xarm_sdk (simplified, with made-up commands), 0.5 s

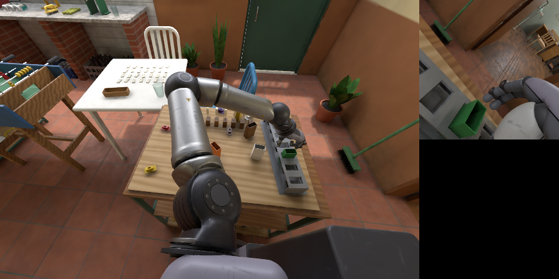R -223 -467 914, -2 0 -100, -100 -3 2, 56, tips 12 5 104, 20 73 105, 5 74 105, -8 34 52. Base. Head -85 52. Camera 54 -78 1418, 5 -61 -79, -100 -9 0
arm.set_servo_cartesian([-223.0, -466.8, 913.6, 178.6, 0.1, -88.5])
arm.set_gripper_position(593)
arm.move_thumb(12.4, 4.8, 104.2)
arm.move_index(20.1, 73.4, 105.3)
arm.move_middle(5.1, 73.9, 105.5)
arm.move_ring(-8.2, 34.2, 52.3)
base.move(0.0, 0.0, 0.0)
head.move(-85.0, 52.0)

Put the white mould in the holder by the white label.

arm.set_servo_cartesian([-125.0, -477.1, 907.6, 179.9, -0.3, -99.7])
arm.set_gripper_position(603)
arm.move_index(20.0, 73.7, 105.2)
arm.move_middle(5.1, 74.5, 105.5)
arm.move_ring(-8.2, 34.2, 54.7)
base.move(-0.1, 0.1, 0.0)
